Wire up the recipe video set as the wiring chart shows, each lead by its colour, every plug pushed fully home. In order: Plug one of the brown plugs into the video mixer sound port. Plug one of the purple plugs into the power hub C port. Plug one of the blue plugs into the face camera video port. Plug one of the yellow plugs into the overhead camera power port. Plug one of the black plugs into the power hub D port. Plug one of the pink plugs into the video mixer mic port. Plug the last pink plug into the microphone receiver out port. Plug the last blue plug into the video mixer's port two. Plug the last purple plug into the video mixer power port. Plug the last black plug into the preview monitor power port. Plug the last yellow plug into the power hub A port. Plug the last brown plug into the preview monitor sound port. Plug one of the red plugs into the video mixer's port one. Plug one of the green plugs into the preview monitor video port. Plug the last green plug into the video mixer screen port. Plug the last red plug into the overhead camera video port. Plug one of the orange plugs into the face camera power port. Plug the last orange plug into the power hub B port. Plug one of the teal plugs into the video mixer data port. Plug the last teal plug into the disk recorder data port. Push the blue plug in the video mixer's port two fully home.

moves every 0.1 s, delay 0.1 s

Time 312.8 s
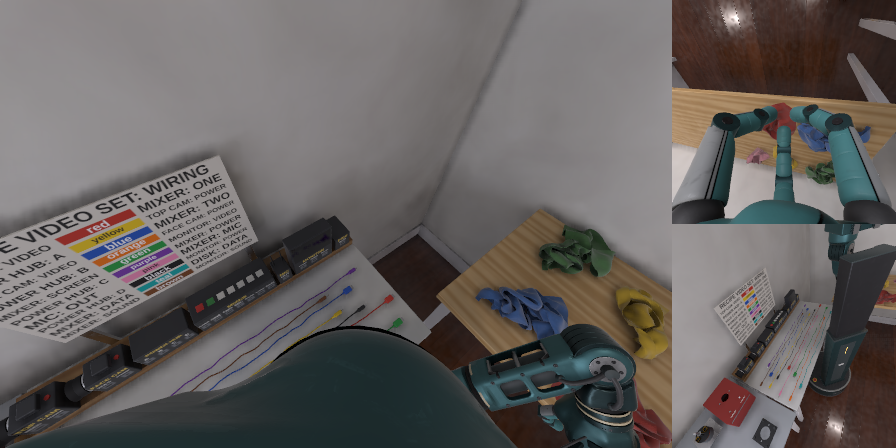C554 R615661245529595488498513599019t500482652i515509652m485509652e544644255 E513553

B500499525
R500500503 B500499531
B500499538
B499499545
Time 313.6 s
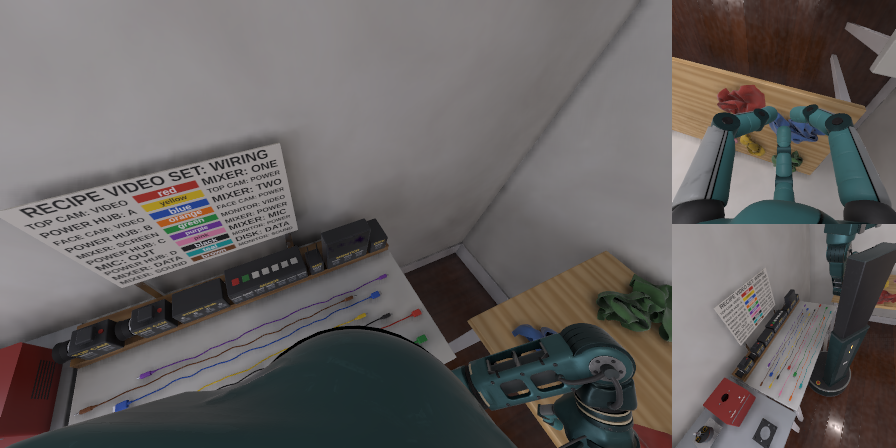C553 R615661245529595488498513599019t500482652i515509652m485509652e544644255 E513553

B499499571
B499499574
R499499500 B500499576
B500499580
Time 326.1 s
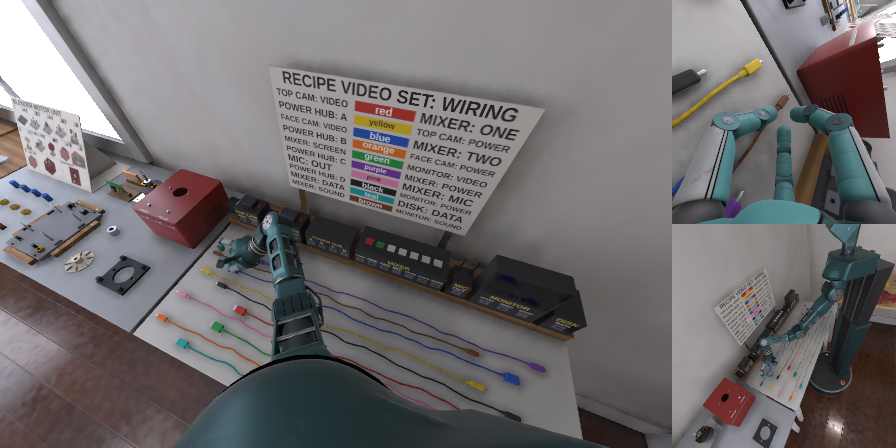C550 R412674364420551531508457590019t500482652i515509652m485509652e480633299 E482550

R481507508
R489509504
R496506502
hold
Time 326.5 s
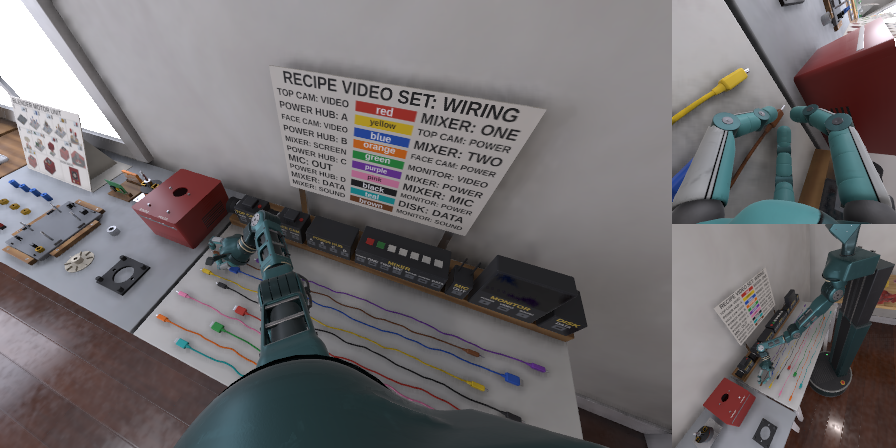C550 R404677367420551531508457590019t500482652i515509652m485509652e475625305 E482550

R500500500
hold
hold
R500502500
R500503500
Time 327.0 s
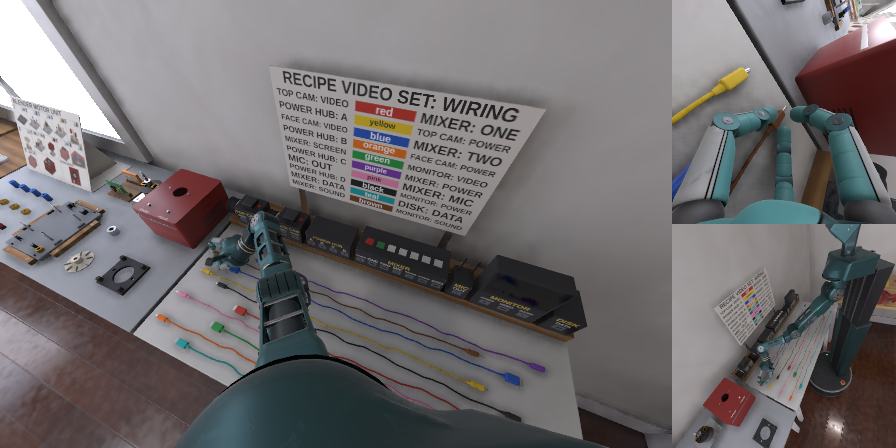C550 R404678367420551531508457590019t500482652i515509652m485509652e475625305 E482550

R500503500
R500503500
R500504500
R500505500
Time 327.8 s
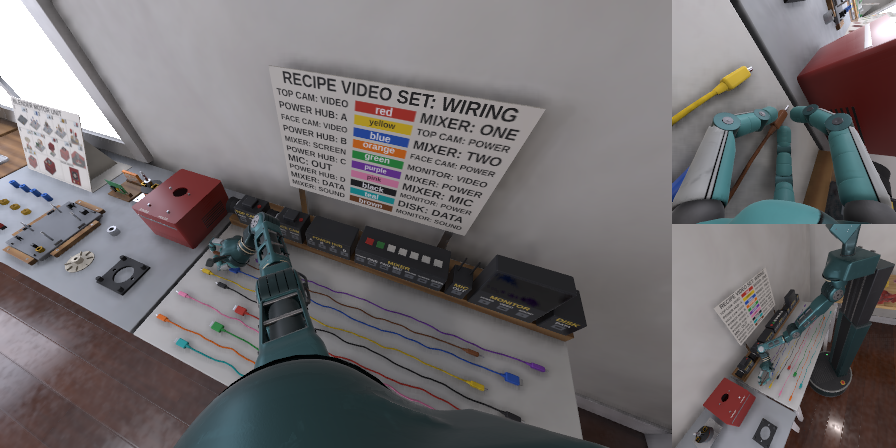C550 R404679367420551532508457590018t500482652i515509652m485509652e475624306 E482550

hold
Rt500499500
hold
R500502501
R500504501500501500500t500502500i499499500m502499500
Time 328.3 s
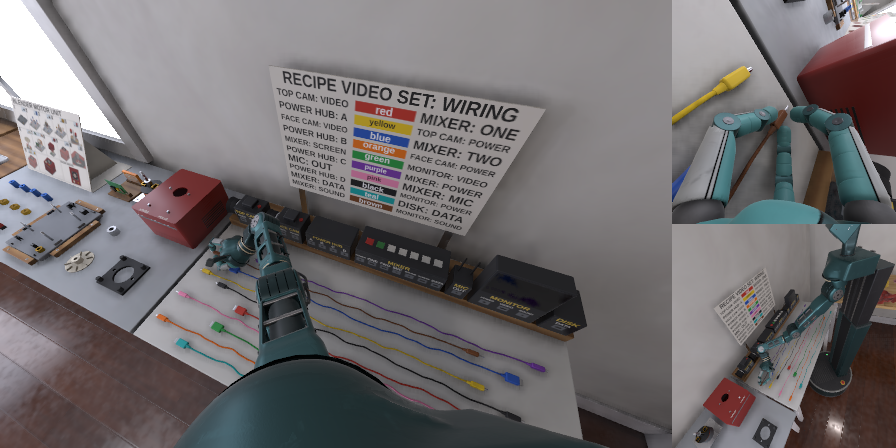C550 R404679367420551531508457590019t500482652i515509652m485509653e475624306 E482550

Rt500504500i497498500m504498500
Rm504498500
R499503500499500499500i496498500m504498500
Rt500498500i496498500m499500500
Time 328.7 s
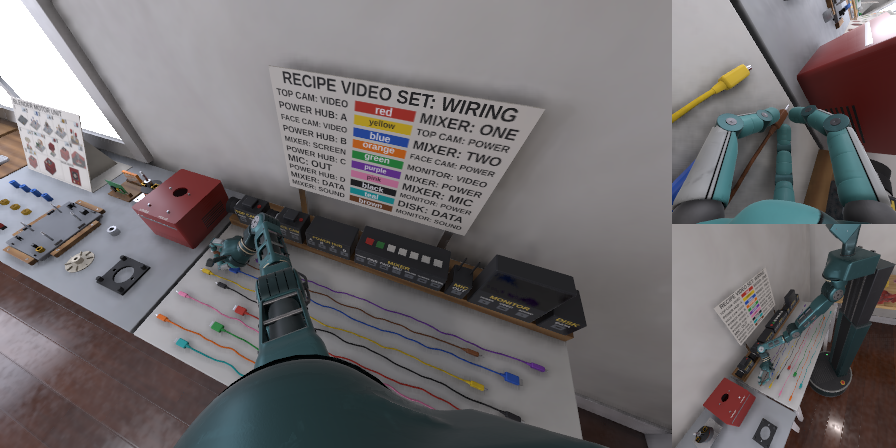C550 R404679368420551532509457590013t500485652i513507652m488507653e474624306 E482550

hold
Rt500506498i494497497m508495496
Rt500512495i488493491m516491491
R500502499t500517492i482490487m522487486
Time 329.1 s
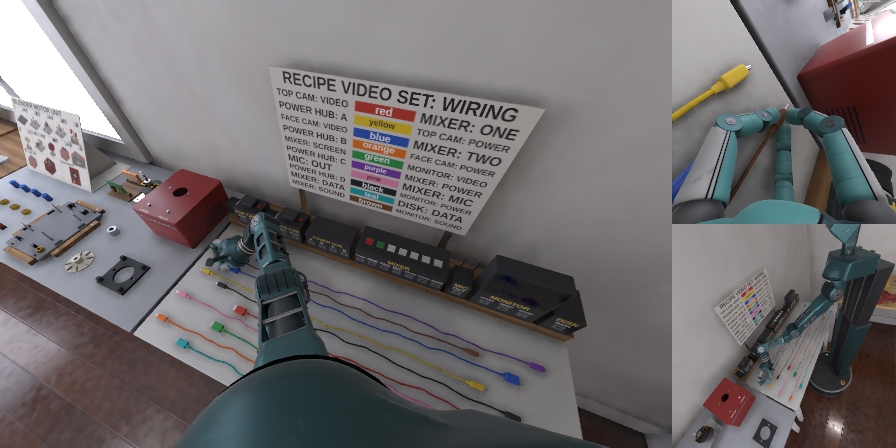C550 R404679368421552532509457590009t500486652i509505652m488507652e474623306 E482550

Ri487492490
Rt500516491i492495494
R500498499
R500493499
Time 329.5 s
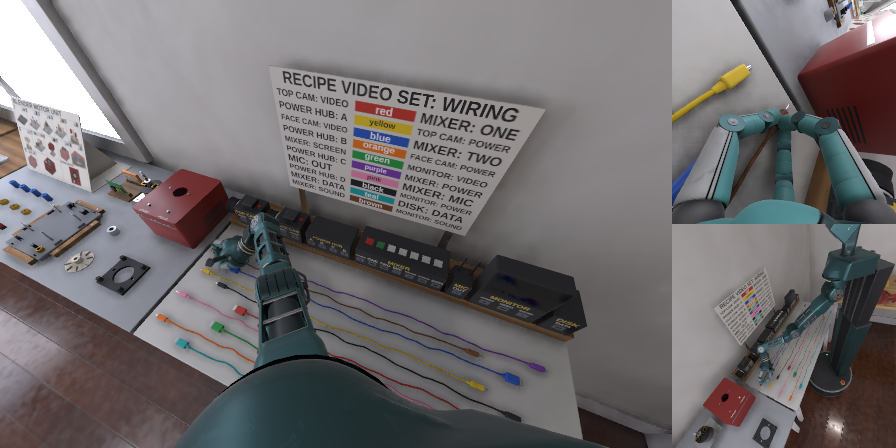C550 R404680368421552532509457590001t500487652i501500646m489506652e474624306 E482550

R500487500t500511494i497498498m516491491
R500484500t500511495m515491492
R501489500m515491491
hold
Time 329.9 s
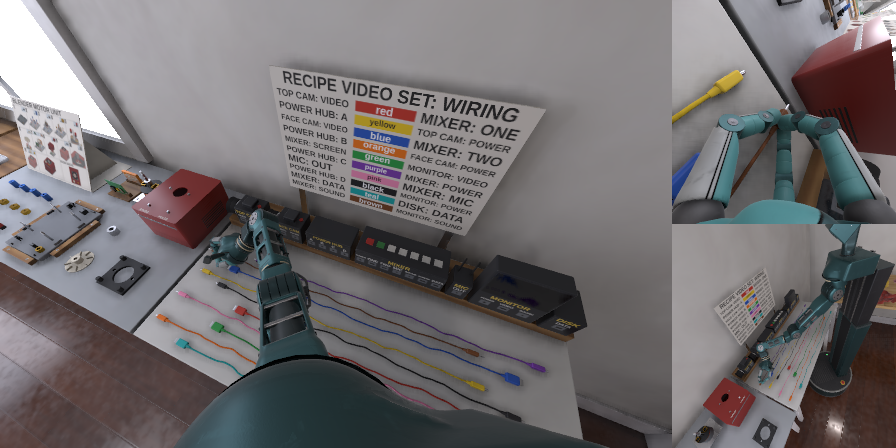C550 R404675367421552532509458590001t500487652i501500646m489506652e475626304 E482550

R500499500
hold
hold
R506492497500502501500
R512483493500505501500
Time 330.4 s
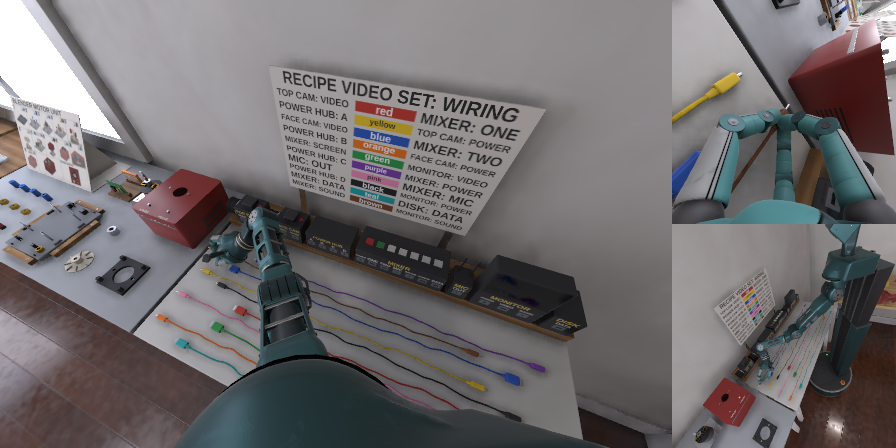C550 R404674367421552532509458590001t500487652i501500646m489506652e475626304 E482550

R520476489500507501500t500512494m516491490
R526471485501509502500t500515492i493496495m519489487
R534470482501511502500t500516491i491495494m521488486
R540472480501513501500
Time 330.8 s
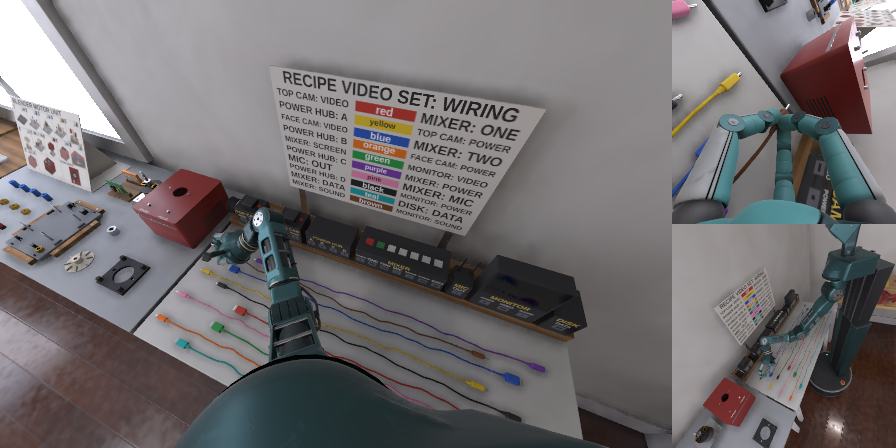C550 R412664363424551540518457589001t500487652i501500646m489506652e481637294 E482550

R545476481501514501500
R548482481500515502500
R550487482500515502500
R551490483501515501500
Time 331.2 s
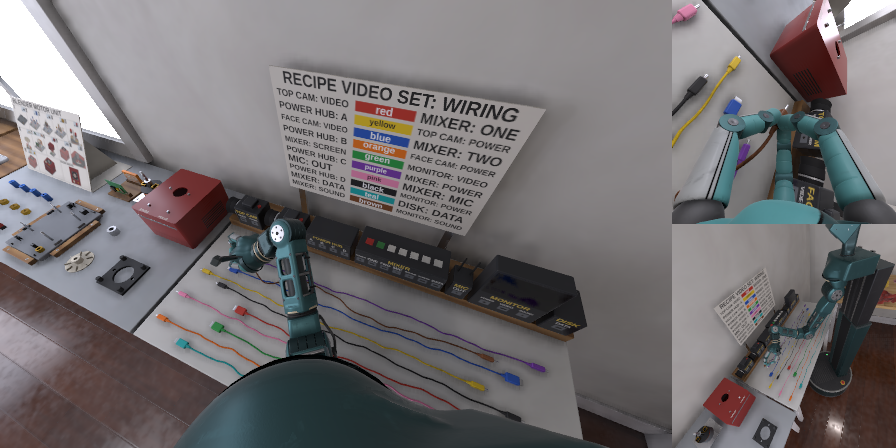C550 R431654356433549555537457583000t500487652i500500646m489506652e490647280 E482550

R552493484501515501500
R553496484501515501500
R553497484500516500500
R552498484500516500500
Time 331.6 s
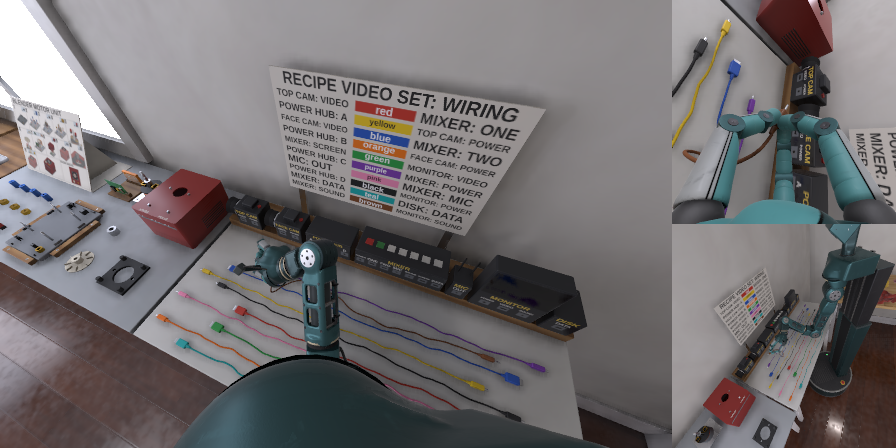C550 R454651349446548569554457572000t500487652i500500646m489506652e497652266 E482550

R552500484501516500500
R552501485501517500500
R553501485500517500500
R553502484500517500500
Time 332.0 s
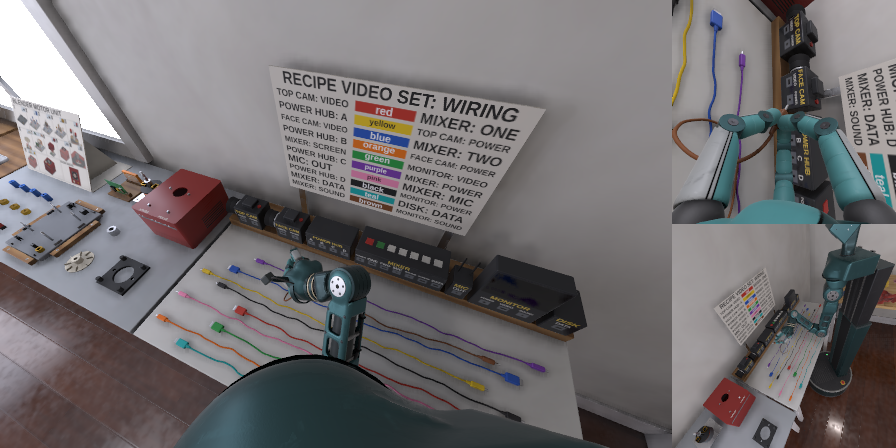C550 R477650342464547580570457557000t500487652i500500646m489506652e500655253 E482550

R552503484500518500500
R552504485500518500500
R552506485500518499500
R553508485499518499500
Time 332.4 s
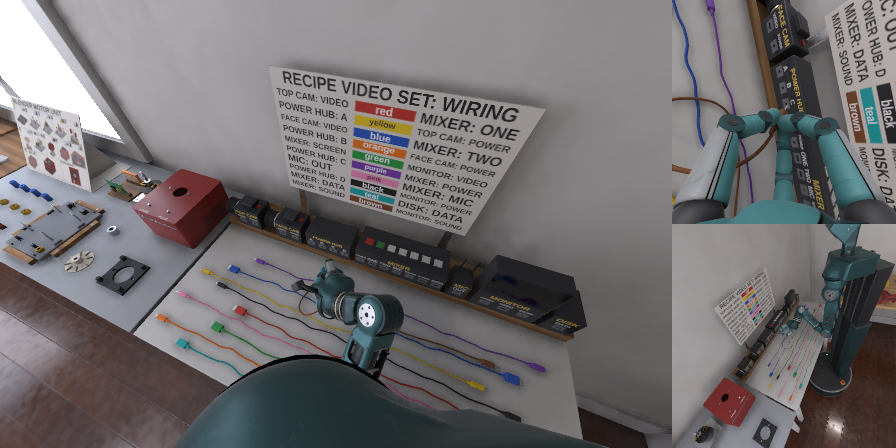C550 R500651335485547587582457538000t500487652i500500646m489506652e499655244 E482550

R553509486499518500500
R552511487498519500500
R551515488498519500500
R550518489498518500500
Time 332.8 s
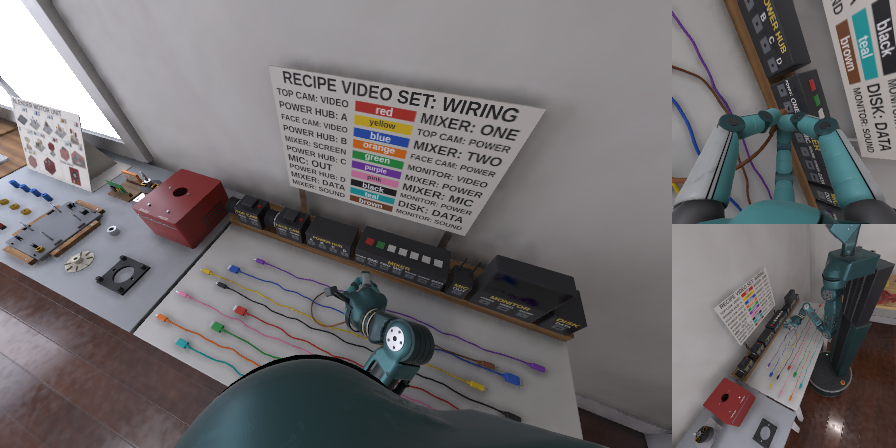C550 R522654329507549587589458516000t500487652i500500646m489506652e496655241 E482550

R545519490497517500500
R538518493497514500500i491495492m520488486
R528515496498511500500
R519510498499507500500t500514492i493496494m518489488
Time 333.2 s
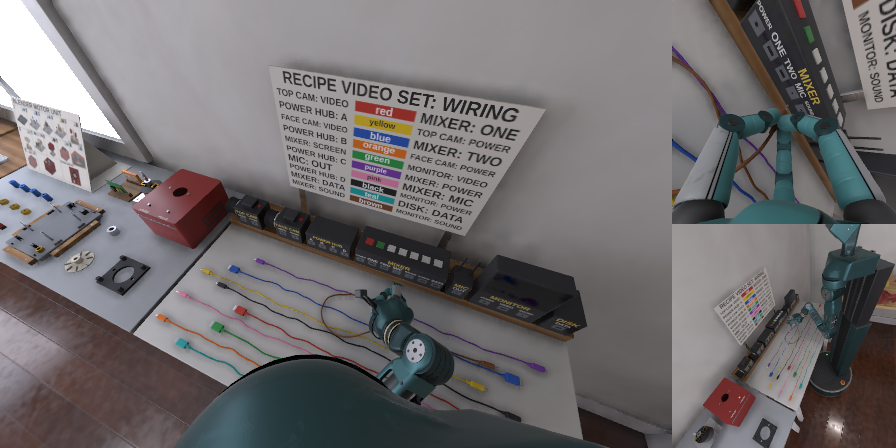C550 R542662325527552581591458497000t500487652i500500646m489506652e495655242 E482550

R511506498499504500500t500512494i496498497m516490490
R506503499t500511495i498499499m514491492
R502501500500502500500
R501500500
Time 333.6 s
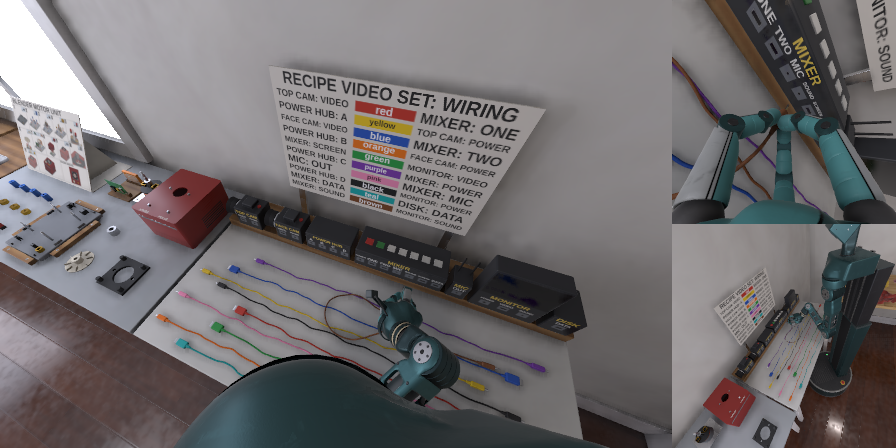C550 R548665324532553579590458491001t500487652i501500646m489506652e496655242 E482550

hold
hold
hold
hold
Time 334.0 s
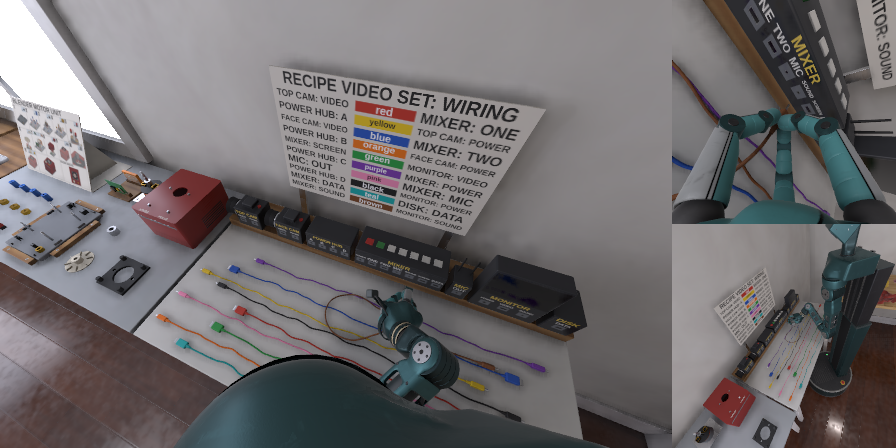C550 R548665324533553578590458490001t500487652i501500646m489506652e496655242 E482550

R501500501
R502500503500500499500
R502500505
R502499506
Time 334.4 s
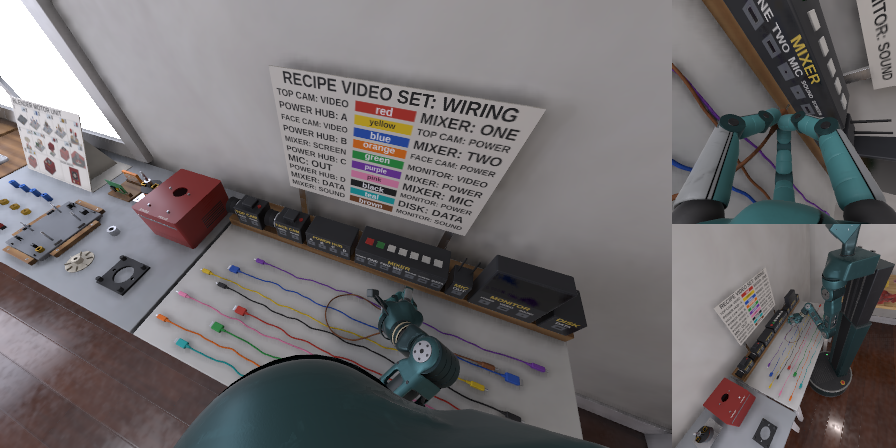C550 R548665324534552578590458490001t500487652i501500646m489506652e496655242 E482550

R502499506
R502499505
R502499505
R502499505500499499500
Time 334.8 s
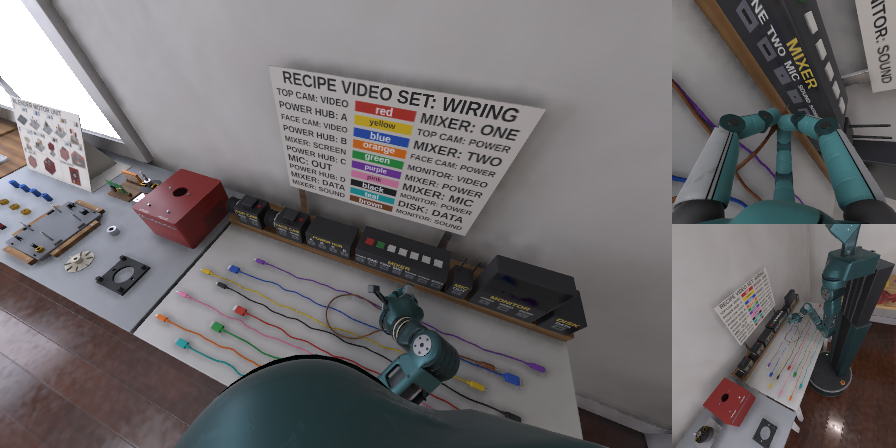C550 R549665327534552578590458490001t500487652i501500646m489506652e498655243 E482550

R503499505
R503499505
R502500505
R502500505
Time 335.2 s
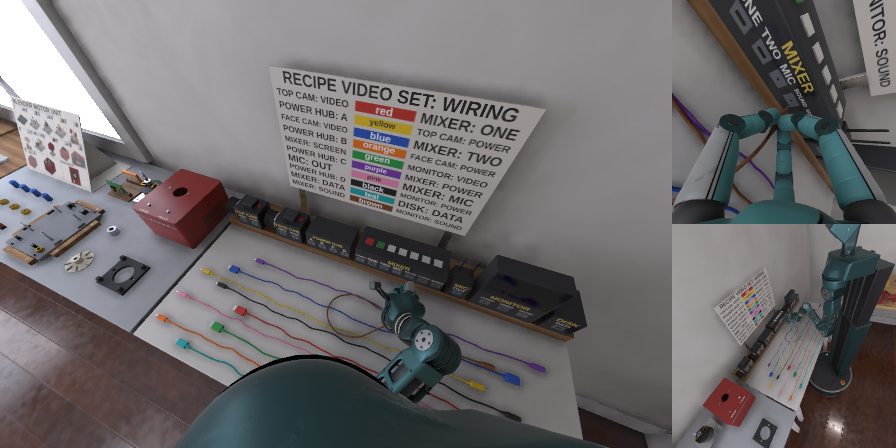C550 R550665329533552579590457490001t500487652i501500646m489506652e500655245 E482550

R502500504
R502500504
R502500504
R502500504
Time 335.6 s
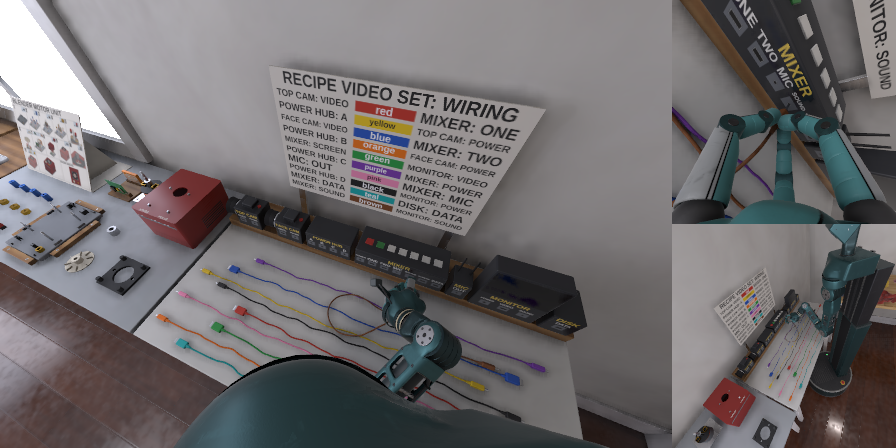C550 R551665331533552579590457490001t500487652i501500646m489506652e501655246 E482550

R502500505
R502500506t500513493i495497497m516490490
R502500506t500514492i493496495m518489488
R503500506t500516491i492495493m520488486
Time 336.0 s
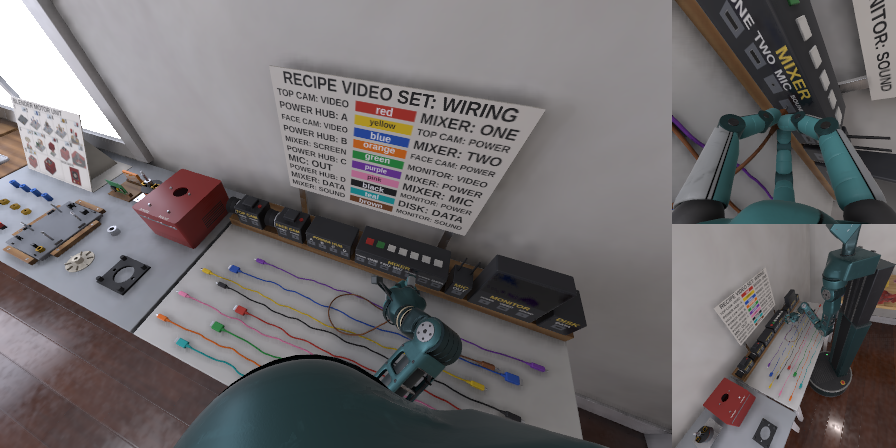C550 R552665333533552579590457490001t500487652i501500646m489506652e502655248 E482550

R502500505m520488486
R502500505i492495494
R503501506m520488487
R503501506
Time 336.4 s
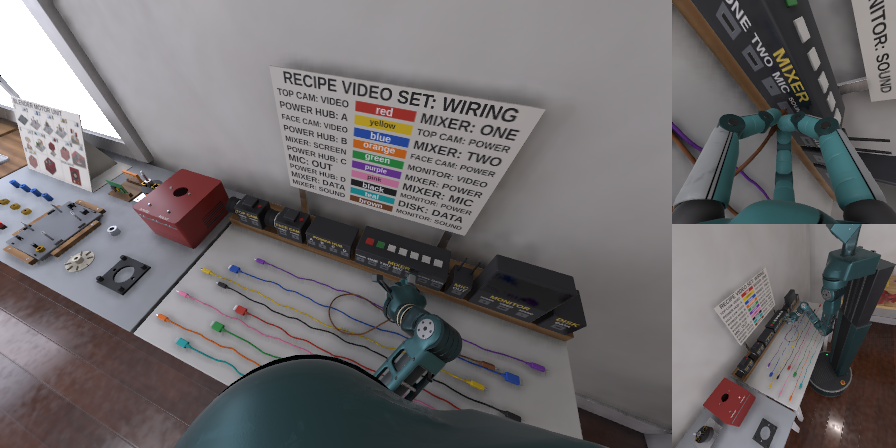C550 R552664334533552578590457490000t500487652i500500646m489506652e503655248 E482550

R503501507
R503501508
R504501508
R504501509
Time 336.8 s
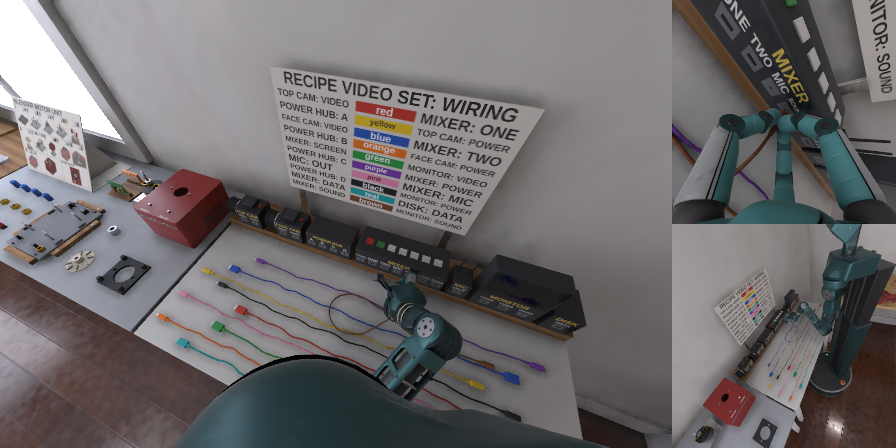C550 R552665335533552578590457491000t500487652i500500646m489506652e504655249 E482550

R504501509
R504501509
R504500508
R504500509
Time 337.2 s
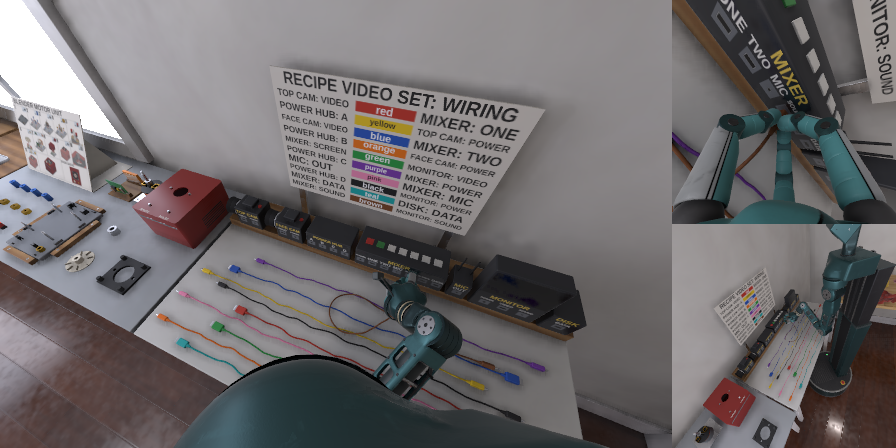C550 R553665335533553578590457491000t500487652i500500646m489506652e504655249 E482550

hold
hold
R502500504m521488486
R500501499t500512494i494497496m516491490
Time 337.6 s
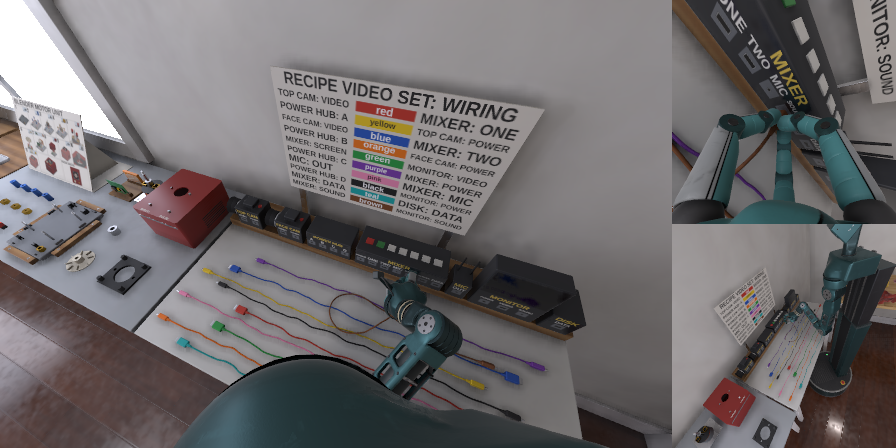C550 R553665336533553578590457491000t500487652i500500645m489506652e505655250 E482550

R500501499t500504498i498499498m506497497
R500500499t500499500i500500499m499500500
Rt500499500i501501500
Rt500499500m499501500
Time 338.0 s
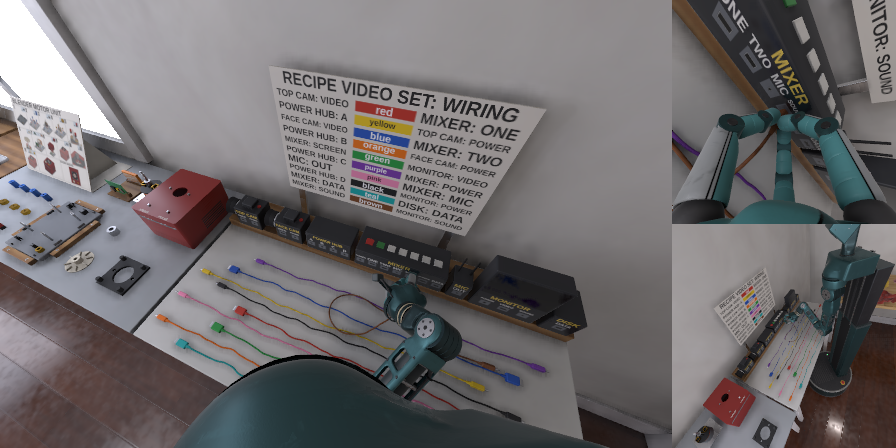C550 R552665334534552579590457490002t500486652i500500645m488507652e503655248 E482550

Rt500499499i502501500
Ri502501500m499501499
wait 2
R499500499
R499499499
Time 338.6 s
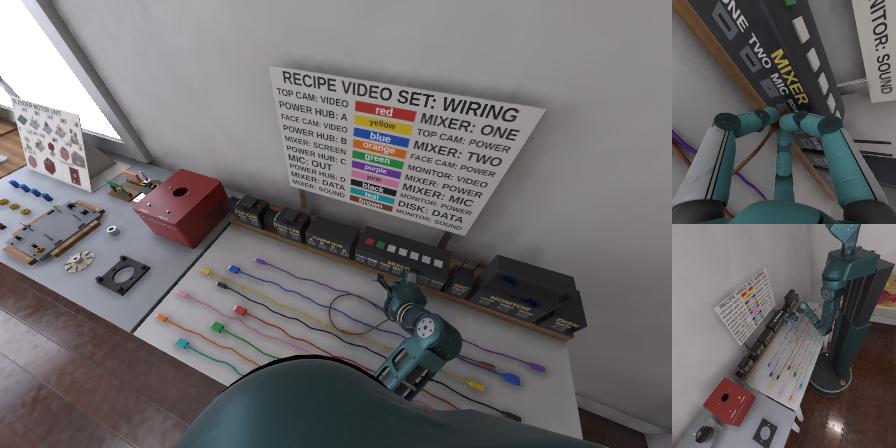C550 R552665334533552579590457490007t500484651i503502646m487508652e503655248 E482550

R499497497
R498495495
R497491493i501501501
R496485491i502501501
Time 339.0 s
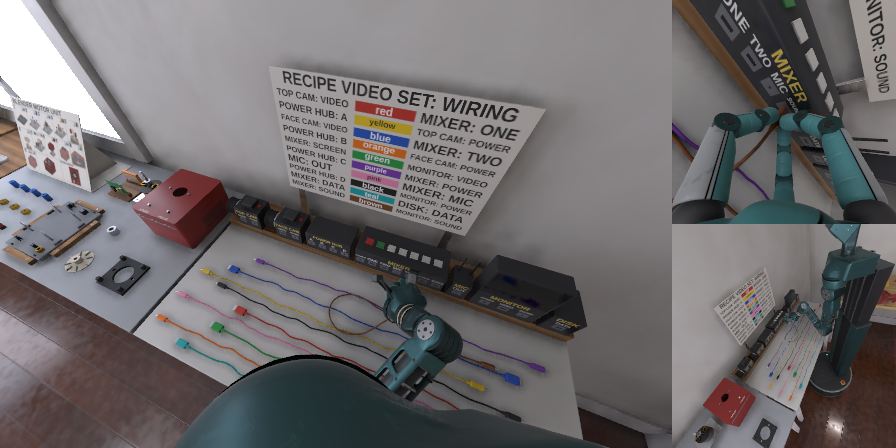C550 R552664333533552579590457490007t500484651i503502646m486508652e503655247 E482550

R495481488t500500501i506504504m499500501
R495479488i508505505
R496486492t500499501i508505505
Ri506503503
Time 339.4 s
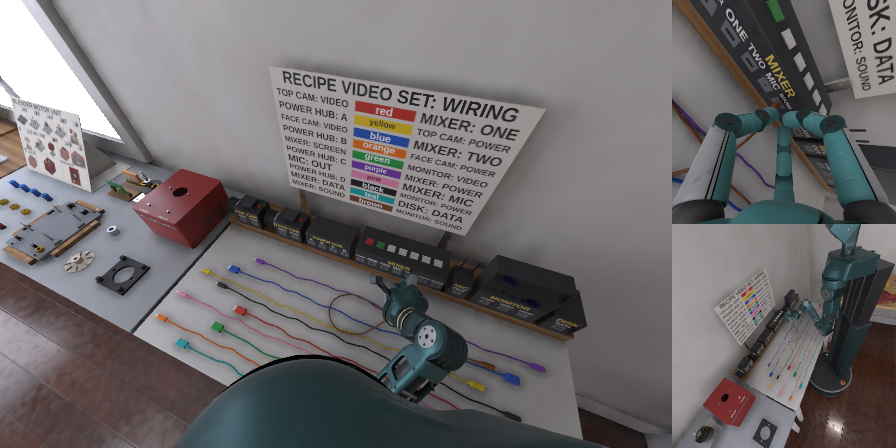C550 R550656328534552579590457490011t500484652i508505649m486508652e503655247 E482550

R500500500
Ri502501501
hold
hold
R500498500
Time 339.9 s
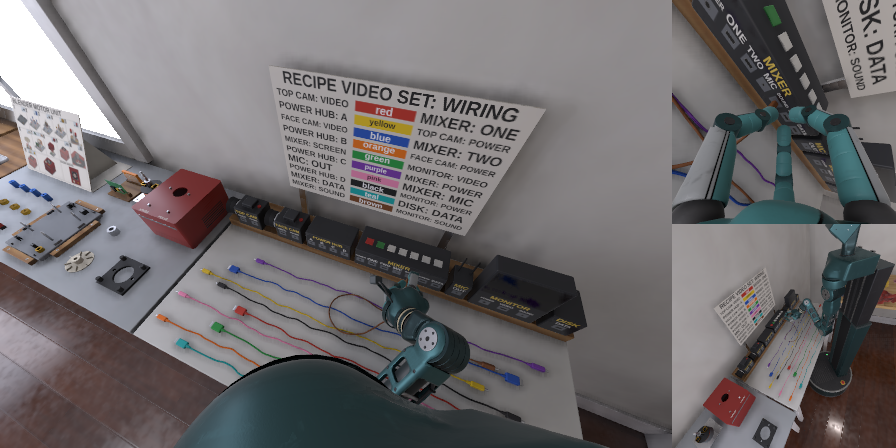C550 R549655327533552579590457490017t500483653i514508652m486508653e503655247 E482550

R500492500e500492500
R500483500e500483500
R500476500e501478501
R500474500e502478502
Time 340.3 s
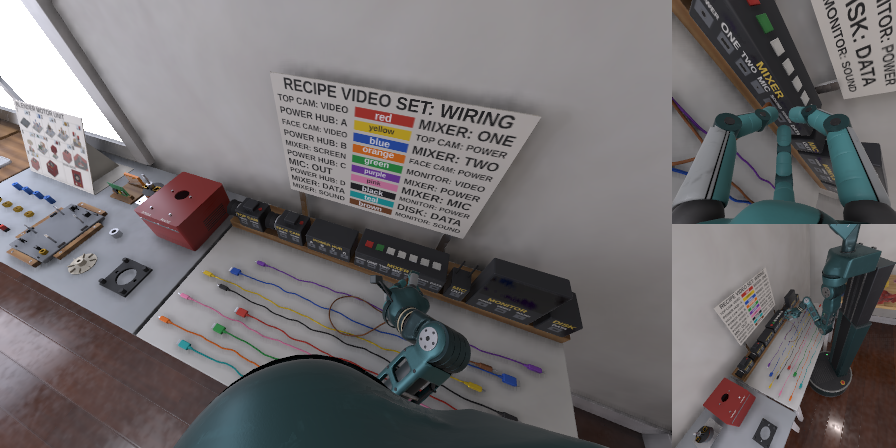C550 R549654327534552579590457490017t500483653i514508652m486508653e503656247 E482550

R500475500e502478501
R500478500e500478500
R500480500e499479499
R500482500e498479499
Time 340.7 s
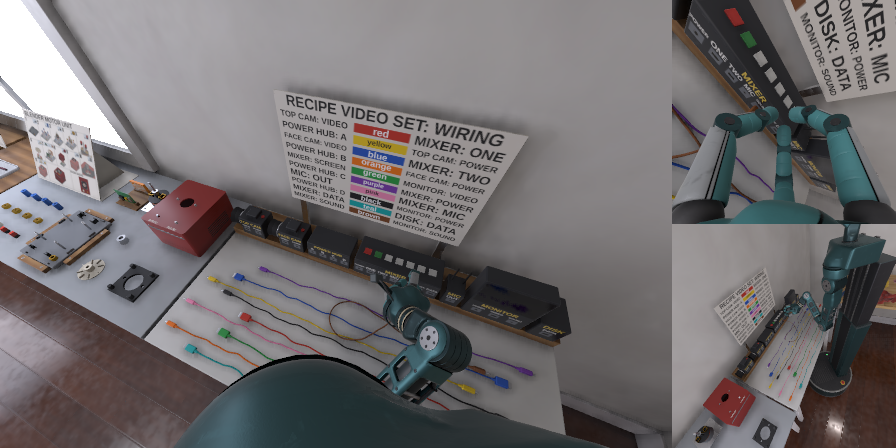C550 R549653327533552579590457490017t500483653i514508652m486508653e504656248 E482550

R500488500e496482497
hold
hold
hold
